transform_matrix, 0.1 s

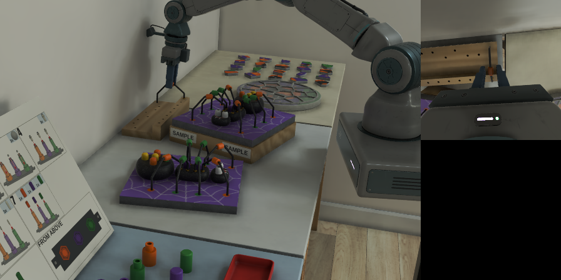R 654 -367 890, 8 -1 -100, -20 -98 0, 24. Base. Camera 466 1450 1419, 3 -93 -36, -100 -5 5
matrix: 0.976 -0.202 0.084 0.654 -0.201 -0.979 -0.015 -0.367 0.086 -0.003 -0.996 0.890; gripper: 0.024
base: 0.000 0.000 0.000

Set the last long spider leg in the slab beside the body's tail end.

matrix: 0.975 -0.202 0.092 0.654 -0.201 -0.979 -0.019 -0.367 0.094 0.000 -0.996 0.889; gripper: 0.000
